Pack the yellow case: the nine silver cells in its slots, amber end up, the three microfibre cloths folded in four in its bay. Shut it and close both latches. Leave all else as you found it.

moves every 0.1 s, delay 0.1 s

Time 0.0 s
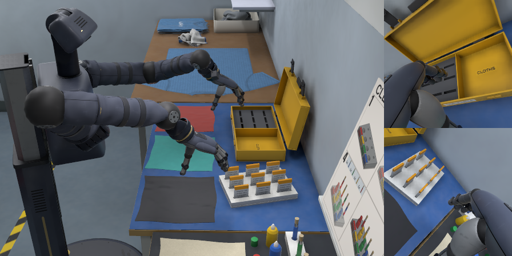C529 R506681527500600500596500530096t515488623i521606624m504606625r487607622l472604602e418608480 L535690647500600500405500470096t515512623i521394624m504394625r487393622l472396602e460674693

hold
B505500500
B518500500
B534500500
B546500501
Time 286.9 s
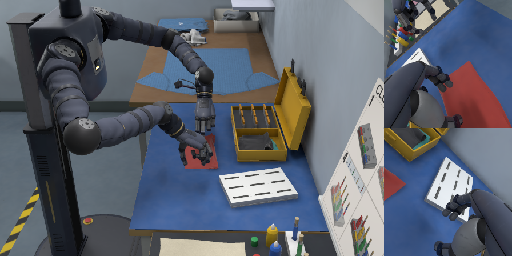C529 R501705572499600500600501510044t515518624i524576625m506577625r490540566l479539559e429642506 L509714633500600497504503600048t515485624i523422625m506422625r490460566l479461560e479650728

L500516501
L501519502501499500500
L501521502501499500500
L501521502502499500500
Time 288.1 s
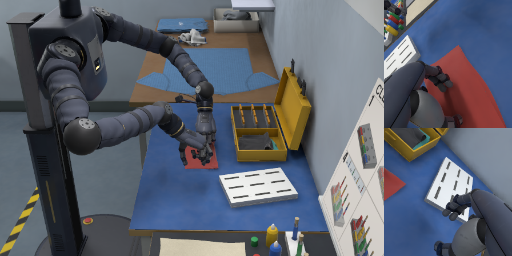C529 R501705572499600500600501510044t515518624i524576625m506577625r490540566l479539559e429642506 L510729634500600500502500600048t515485624i523422625m506422625r490460566l479461560e478657725

L500499500
hold
L500501500
L500504500
L499505500
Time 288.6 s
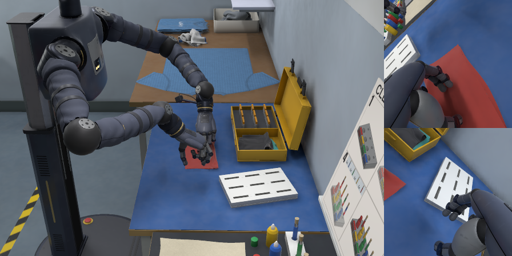C529 R501705572499600500600501510044t515518624i524576625m506577625r490540566l479539559e429642506 L510729634500600501502499600048t515485624i523422625m506422625r490460566l479461560e478657724

L500504500
L500504500
L500504500
L500505501
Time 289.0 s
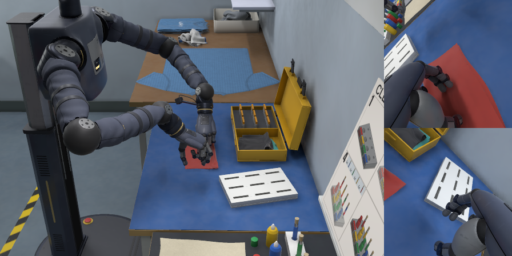C529 R501705572500600500600500510044t515518624i524576625m506577625r490540566l479539559e429642506 L510730634500600500502500600048t515485624i523422625m506422625r490460566l479461560e478658724

hold
L500505501i501499501
hold
Lm500499501
hold
Lt500498500
hold
Li500498500
Lm500498501
Lt500495500i500504500m500504500
Li500505500m500505500
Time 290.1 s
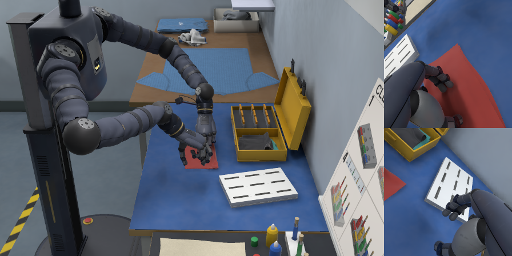C529 R501705572500600500600500510044t515518624i524576625m506577625r490540566l479539559e429642506 L510730634500600499502501600047t515485624i524423625m506422625r490460566l479461560e477658724

hold
Lt500495500i500506500m500505500
Lm500505500
Li500506500m500505500
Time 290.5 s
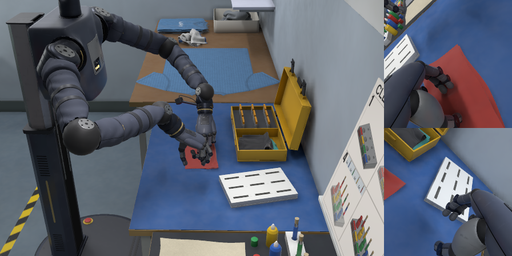C529 R501705572500600500600500510044t515518624i524576625m506577625r490540566l479539559e429642506 L510730633500600499502501600039t515481624i524426626m507427625r490460566l479461560e477658724

Lt500496500i500506500m500505500
Lt500495500i500507500m500506500
Li500502500m500506500
Lt500495500m500506500
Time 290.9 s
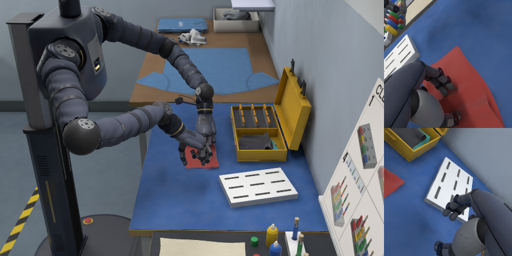C529 R501705572500600500600500510044t515518624i524576625m506577625r490540566l479539559e429642506 L510730633500600499502501600032t515477625i524429626m507432626r490460566l479461560e477658724

Lt500495500m500506499
Lt500495500m499507500
Lt500494500m499501500
Lt500494499m499500499
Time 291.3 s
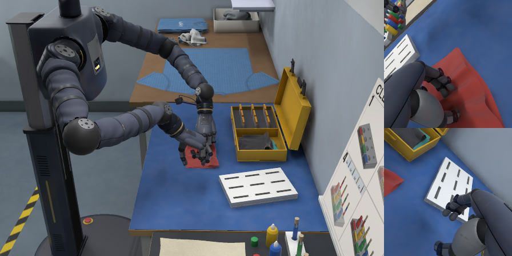C529 R501705572500600500600500510044t515518624i524576625m506577625r490540566l479539559e429642506 L510730633500600499502501600026t515474625i524430626m507436626r490460566l479461560e477658724

Lt500494499
Lt500494500
hold
L499505502t500496500
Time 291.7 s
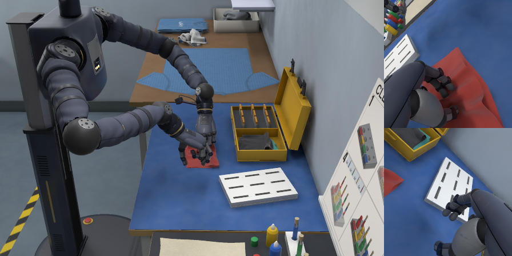C529 R501705572500600500600500510044t515518624i524576625m506577625r490540566l479539559e429642506 L510730633500600499502501600021t515468625i524429626m506435625r490460566l479461560e477658724

Lt500494499
Lt500494499
hold
Lt500496500
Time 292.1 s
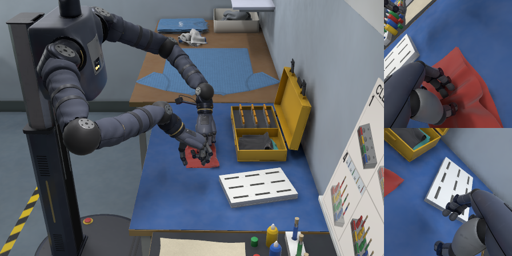C529 R501705572500600500600500510044t515518624i524576625m506577625r490540566l479539559e429642506 L510730634500600500502500600016t515463624i524429626m506435625r490460566l479461560e477658724

hold
Lt500497500
Lt500496500
L500506502t500496500
Lt500495500
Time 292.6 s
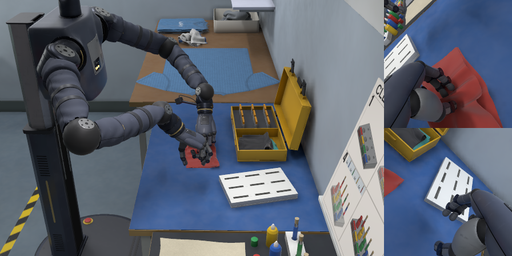C529 R501705572500600500600500510044t515518624i524576625m506577625r490540566l479539559e429642506 L510730634500600499502501600012t515459625i524429626m506435625r490460566l479461560e477658724

Lt500495500
L499505502
Li499502499
Lt502488495i499510498m500507498r500500499l500500499
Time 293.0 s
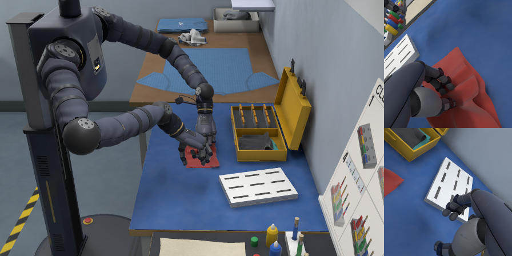C529 R501705572500600500600500510044t515518624i524576625m506577625r490540566l479539559e429642506 L510730634500600499502501600008t514455625i524429626m506435625r490460566l479461560e477658724

Lt503477490i498516497m500513496r500500497l500500497
Lt504471485i498519496m499516494l501500497
L500505502i498514496m499515494r500500497
Lr500500497l501499498
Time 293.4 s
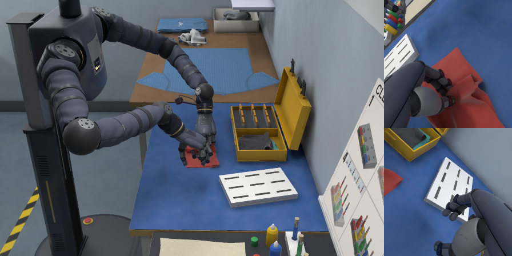C529 R501705572500600500600500510044t515518624i524576625m506577625r490540566l479539559e429642506 L510730634500600500502500600000t515451624i523436625m506438625r490460563l479461557e477658724

Ll501500498
Lr500500497l500500498
L500505501r500500497l500500498
Ll500500498
Lr500499497l500499498
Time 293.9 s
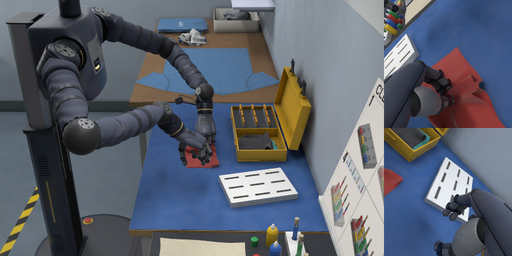C529 R501705572500600500600500510044t515518624i524576625m506577625r490540566l479539559e429642506 L510730634500600500502500600000t515451624i523436625m506437625r490460559l479460554e477658724

Ll500499498
hold
L500504501r500499499l500499499
Ll500499499
Lr499499499
Lr499499499
hold
Lr500499499
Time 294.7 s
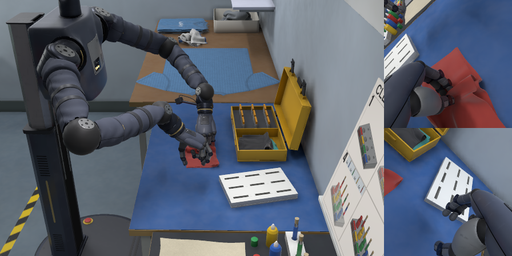C529 R501705572500600500600500510044t515518624i524576625m506577625r490540566l479539559e429642506 L510730634500600500502500600000t515451624i523436625m506437625r490457556l478458551e477658724

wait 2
Lr500499500
L499503501
L499499501
L500494501
L500489500
L500484500
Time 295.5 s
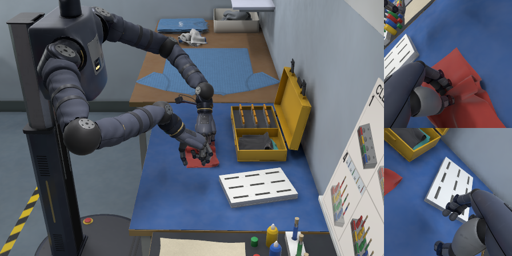C529 R502705572499600500600501510044t515518624i524576625m506577625r490540566l479539559e429642506 L510729634500600501502499600000t515451624i523436625m506437625r490457556l478458551e478657725

L500481500
L500480500
L500480500
L500480500
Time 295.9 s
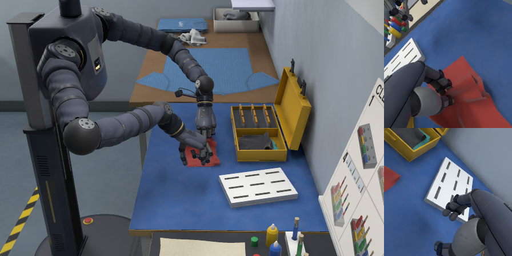C529 R502705572499600500600501510044t515518624i524576625m506577625r490540566l479539559e429642506 L510720634500600500502500600000t515451624i523436625m506437625r490457556l478458551e479653727

L500479500
L500479500
L500480501
L499480500e503488503
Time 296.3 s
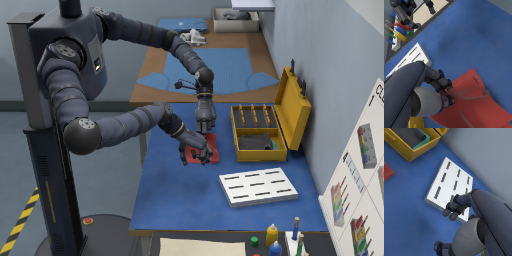C529 R501705572499600500600501510044t515518624i524576625m506577625r490540566l479539559e429642506 L510712634500600501502499600000t515451624i523436625m506437625r490457556l478458551e479649728

L500480500e504487502
L500480500
L500480500
L500481500
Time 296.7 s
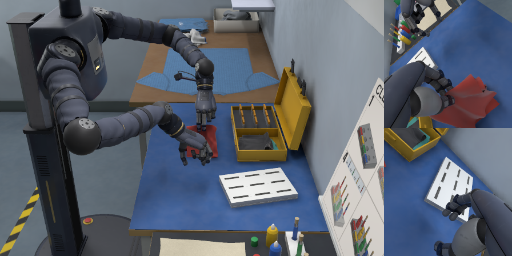C529 R501705572499600500600501510044t515518624i524576625m506577625r490540566l479539559e429642506 L510702634500600501502499600000t515451624i523436625m506437625r490457556l478458551e481645730

L500483500
L500486500
L500489500
L500493500
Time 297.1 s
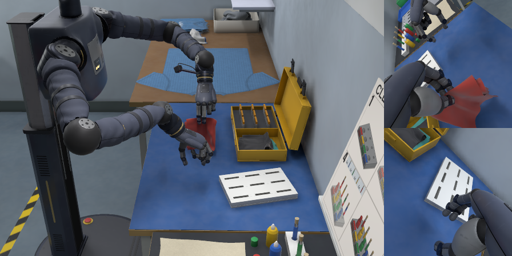C529 R501705572499600500600501510044t515518624i524576625m506577625r490540566l479539559e429642506 L510696634500600500502500600000t515451624i523436625m506437625r490457556l478458551e481642730

hold
hold
L499500500
hold
